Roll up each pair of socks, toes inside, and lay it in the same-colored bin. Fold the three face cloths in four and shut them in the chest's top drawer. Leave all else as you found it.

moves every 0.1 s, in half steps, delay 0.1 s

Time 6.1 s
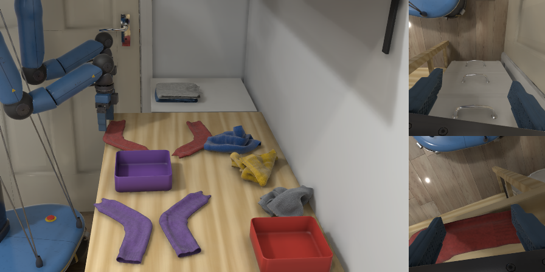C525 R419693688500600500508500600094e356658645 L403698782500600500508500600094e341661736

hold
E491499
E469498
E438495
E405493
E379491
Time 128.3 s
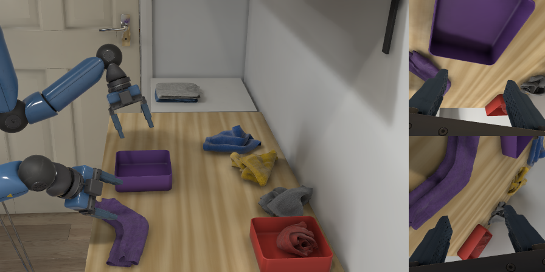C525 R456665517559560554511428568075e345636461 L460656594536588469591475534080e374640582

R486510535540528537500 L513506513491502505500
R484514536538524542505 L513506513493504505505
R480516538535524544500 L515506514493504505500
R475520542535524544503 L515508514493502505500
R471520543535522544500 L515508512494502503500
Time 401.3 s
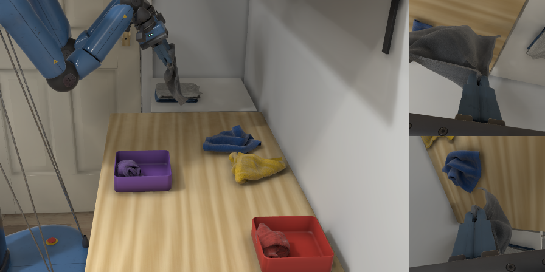C525 R478624665549587510413549500004e401623620 L474624704549587506486501599004e387628700

hold
R500500496 L500500504
R501500492 L499500508
R501500490 L499500510
R501498490 L497498508500500500500
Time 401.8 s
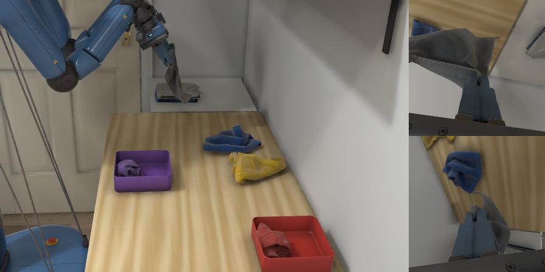C525 R478624664549587510413549500004e401623619 L474624705549587506486501599004e387628700

L498498504
hold
R500500498 L500500502
hold
hold
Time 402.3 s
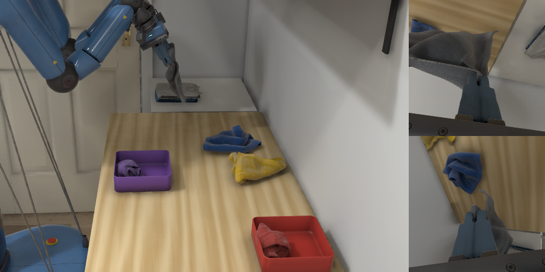C525 R479624663549587510413549500004e401623619 L474624706549587506486501599004e387628701

hold
hold
hold
hold
hold
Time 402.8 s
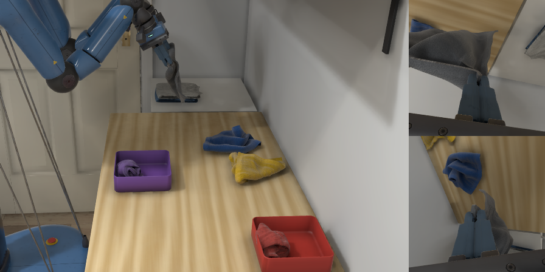C525 R479624663549587510413549500004e401623619 L474624706549587506486501599004e387628701

R524502501498500500500 L524502501
R552506504496500500500 L552504504500500502500
R571514509496502501500 L572514507
R579526510496502501500 L578528508500502504500
R560536507496500503500 L558536505500502504500
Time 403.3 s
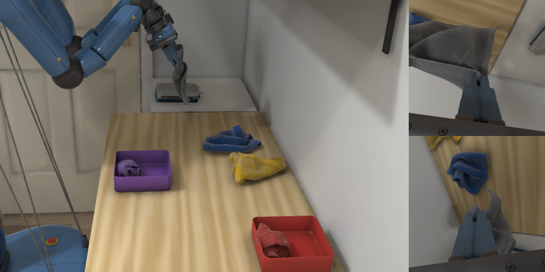C525 R488626664548587508412548500004e407620621 L484626707548587505486502599004e394625701

R530542504496500503500 L530542502500500504500
R502558500497500506500 L502558500501500506500
R484572498499500508500 L482574498501500508500
R472576497499500510500 L472578497499500510500
R466574496499500510500 L468572496499502510500
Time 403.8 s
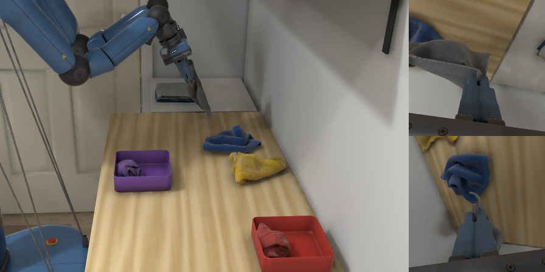C525 R494643665542591505409542499004e408620620 L490643707542591505486501599004e393625701

R458568495499500510500 L458566497499502510500
R446562493499500510500 L446562495499500512500
R436556492499500510500 L436556494499500512500
R433552492499500512500 L430552493501500510500
R433550492499500512500 L430550493501500510500
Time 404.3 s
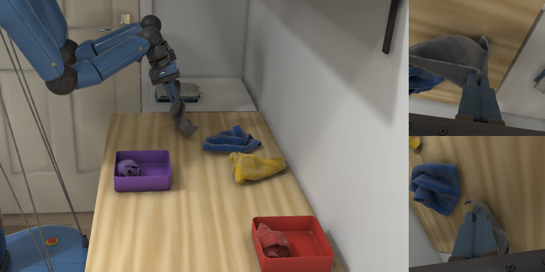C525 R480661663533594504406533499004e397626614 L476661706532595503486501599004e379630700

R436548492499500510500 L434550494499500510500
R440548495499500510500 L440546493499500510500
R444544495499500510500 L444544493499500508500
R444542493499500508500 L446542495499502508500
R444540493499500508500 L444540495499502508500
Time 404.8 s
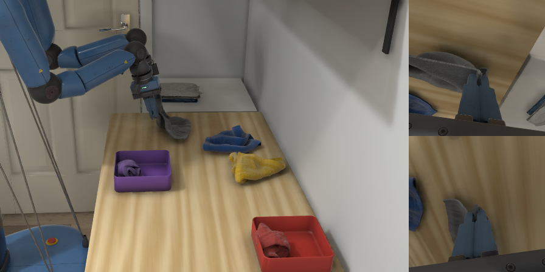C525 R463674661524597503403524498004e387630609 L459674704524597503486501599004e365633700

R444540493499500508500 L444538495501500508500
R446536493499500508500 L446536495501500508500
R458526495499500506500 L458528495499500506500
R470518496500500504500 L470518496500500504500
R484510498 L486508498
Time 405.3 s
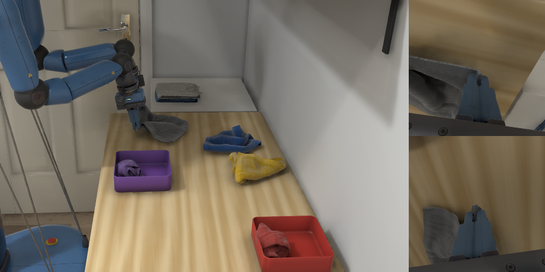C525 R450683660519598502402519498004e380632604 L445683703518598502486500599004e355634699

L496502500
R502498500500498502500
R502498500
hold
R498500500 L498500500
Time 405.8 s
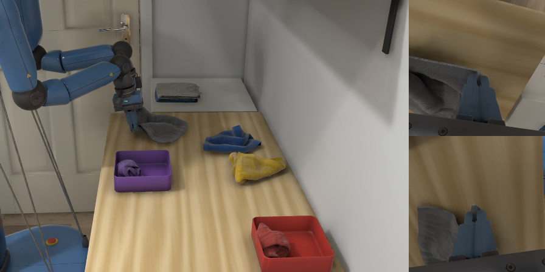C525 R449684660518598502402518498004e380632604 L444684703517598502486500599004e354634699

R492506499500500502500 L494506499500500502500
R486512498 L488512501500500504500
R480518498500500504500 L480518500500502504500
R476524497499500506500 L474524497499502506500
R474526497499500508500 L472526497499500506500
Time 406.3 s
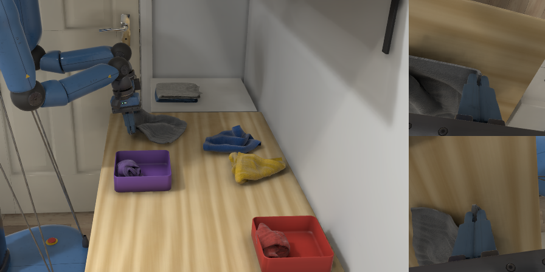C525 R446687659516599502401516498004e379632603 L441686703515599502486500599004e353634699

R472526497499500508500 L474524497499500506500
R474524497499500508500 L474524499499500508500
R476522497499500508500 L474522499499500508500
R480518498499500506500 L480518498501500506500
R484512498500500504500 L486512498
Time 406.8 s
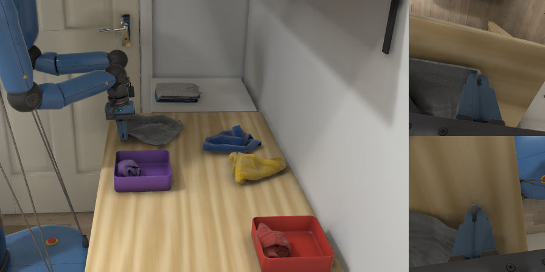C525 R439694659509600501400509498004e377633602 L434693702509600501486500599004e349634699

R492506499 L492506499500500502500
hold
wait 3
R500500500500500500490
hold
R498500500500500500510
